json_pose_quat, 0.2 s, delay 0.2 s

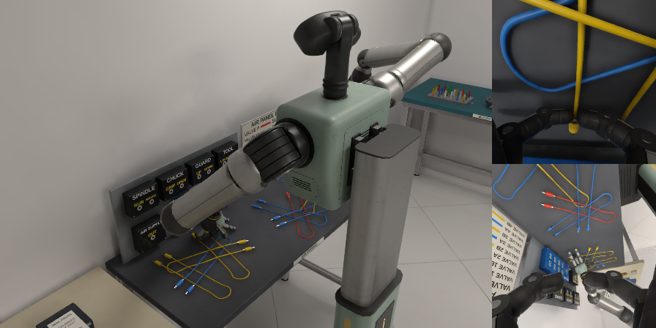R 348 -493 346, 18 55 -82, -95 32 0, 20, tips 0 -20 129, 23 99 132, 0 18 131, -23 103 129. L 543 33 2, 37 -15 -92, 24 97 -6, 2, tips 0 12 128, 23 -102 130, 0 -8 130, -23 -100 131. Base. Camera -527 971 1077, 60 -65 -47, -74 -67 -2
{"right": {"position": [0.348, -0.493, 0.346], "rotation": [0.243, -0.557, 0.774, 0.178], "gripper": 0.020, "thumb": [0.000, -0.020, 0.129], "index": [0.023, 0.099, 0.132], "middle": [0.000, 0.018, 0.131], "ring": [-0.023, 0.103, 0.129]}, "left": {"position": [0.543, 0.033, 0.002], "rotation": [0.195, 0.111, 0.973, -0.053], "gripper": 0.002, "thumb": [0.000, 0.012, 0.128], "index": [0.023, -0.102, 0.130], "middle": [0.000, -0.008, 0.130], "ring": [-0.023, -0.100, 0.131]}, "base": [0.000, 0.000, 0.000]}

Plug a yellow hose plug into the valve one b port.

{"right": {"position": [0.347, -0.493, 0.346], "rotation": [0.242, -0.557, 0.774, 0.178], "thumb": [0.000, -0.020, 0.128], "index": [0.023, 0.104, 0.128], "middle": [0.000, 0.019, 0.131]}, "left": {"position": [0.543, 0.033, 0.018], "gripper": 0.000, "thumb": [0.000, 0.004, 0.123], "index": [0.023, -0.090, 0.139], "middle": [0.000, 0.005, 0.121], "ring": [-0.023, -0.091, 0.139]}}
